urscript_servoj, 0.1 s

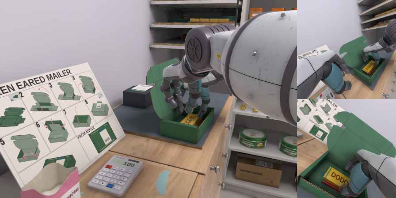R joints 48 20 -49 116 1 -94 52, 646 10 79, 11 -2 -99, 99 -4 11, 55, tips 21 20 153, 30 95 155, 6 96 155. L joints 43 71 -33 122 78 -42 16, 604 250 192, 3 -36 -93, -88 44 -20, 26, tips 21 -35 153, 30 -81 154, 6 -81 154. Torso joints 512. Base. Camera 409 888 422, 41 -86 -31, -90 -43 1
servoj([0.8352, 0.3460, -0.8471, 2.0288, 0.0169, -1.6386, 0.9161]) # right
rq_move(137) # right
set_thumb([0.021, 0.020, 0.153]) # right
set_index([0.030, 0.095, 0.155]) # right
set_middle([0.006, 0.096, 0.155]) # right
servoj([0.7504, 1.2410, -0.5697, 2.1206, 1.3528, -0.7330, 0.2752]) # left
rq_move(199) # left
set_thumb([0.021, -0.035, 0.153]) # left
set_index([0.030, -0.081, 0.154]) # left
set_middle([0.006, -0.081, 0.154]) # left
set_torso([0.512])
set_base([0.000, 0.000, 0.0000])

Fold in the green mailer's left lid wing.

servoj([0.8429, 0.3518, -0.8331, 2.0102, 0.0311, -1.6194, 0.9051]) # right
rq_move(136) # right
set_thumb([0.021, 0.021, 0.153]) # right
set_index([0.030, 0.096, 0.155]) # right
servoj([0.7780, 1.2023, -0.5792, 2.1008, 1.3332, -0.7621, 0.2796]) # left
set_base([-0.009, 0.004, 0.0021])
